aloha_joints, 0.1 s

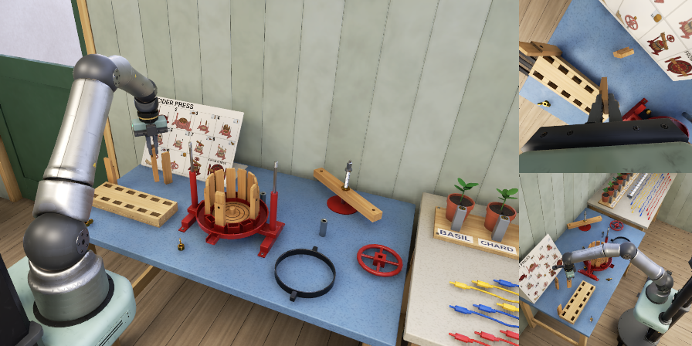R joints -19 44 3 75 -3 60 -23, 624 222 193, 0 0 -100, 72 -69 0, 9. Torso joints 504. Base. Camera -348 -600 832, 79 33 -51, 40 -92 2
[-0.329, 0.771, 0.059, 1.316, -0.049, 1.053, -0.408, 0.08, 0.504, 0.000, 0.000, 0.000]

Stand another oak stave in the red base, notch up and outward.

[-0.308, 0.612, 0.071, 1.492, -0.049, 1.036, -0.439, 0.00, 0.504, 0.000, 0.000, 0.000]
